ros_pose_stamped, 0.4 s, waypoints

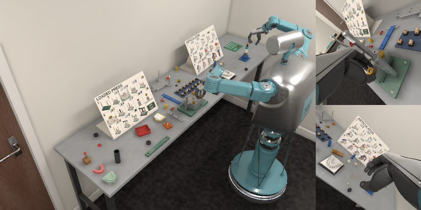R 432 -350 297, 0 0 -100, 100 0 0, 29, tips 15 25 124, 23 69 125, 7 69 125. L 490 241 88, 0 0 -100, -43 -90 0, 19, tips 15 -31 124, 23 -66 125, 7 -65 125. Base. Camera -367 1674 1388, 51 -57 -64, -75 -66 0
right_pose: {position: {x: 0.4316, y: -0.3503, z: 0.2972}, orientation: {x: 0.707, y: 0.708, z: 0.000, w: 0.001}}
right_gripper: {position: 0.0291}
right_thumb: {thumb_x: 0.0149, thumb_y: 0.0246, thumb_z: 0.1242}
right_index: {index_x: 0.0234, index_y: 0.0689, index_z: 0.1251}
right_middle: {middle_x: 0.0066, middle_y: 0.0687, middle_z: 0.1254}
left_pose: {position: {x: 0.4905, y: 0.2412, z: 0.0881}, orientation: {x: -0.976, y: 0.219, z: -0.001, w: 0.000}}
left_gripper: {position: 0.0191}
left_thumb: {thumb_x: 0.0155, thumb_y: -0.0312, thumb_z: 0.1240}
left_index: {index_x: 0.0233, index_y: -0.0659, index_z: 0.1251}
left_middle: {middle_x: 0.0066, middle_y: -0.0647, middle_z: 0.1249}
base: {forward: 0.0000, left: 0.0000, turn_left: 0.000}

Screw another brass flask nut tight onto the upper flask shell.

right_pose: {position: {x: 0.4321, y: -0.3498, z: 0.2969}, orientation: {x: 0.709, y: 0.705, z: 0.002, w: 0.001}}
right_gripper: {position: 0.0290}
right_thumb: {thumb_x: 0.0141, thumb_y: 0.0254, thumb_z: 0.1243}
right_index: {index_x: 0.0244, index_y: 0.0681, index_z: 0.1250}
right_middle: {middle_x: 0.0066, middle_y: 0.0688, middle_z: 0.1254}
left_pose: {position: {x: 0.4908, y: 0.2416, z: 0.0877}, orientation: {x: -0.840, y: 0.543, z: 0.001, w: 0.000}}
left_gripper: {position: 0.0000}
left_thumb: {thumb_x: 0.0177, thumb_y: -0.0556, thumb_z: 0.1152}
left_index: {index_x: 0.0216, index_y: -0.0524, index_z: 0.1217}
left_middle: {middle_x: 0.0061, middle_y: -0.0527, middle_z: 0.1199}
base: {forward: 0.0000, left: 0.0005, turn_left: 0.000}
